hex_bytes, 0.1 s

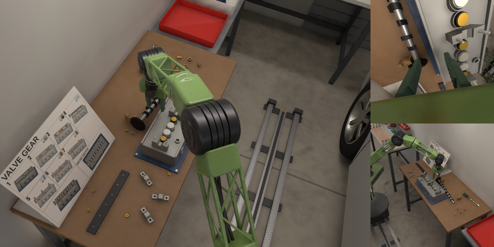R -9 1071 845, 10 99 -10, 90 -13 -42, 53. Base. Camera 1205, 9 81 58, 99 -11 0

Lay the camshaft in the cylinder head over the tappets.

8C074D84C7C07E68187C7800800800
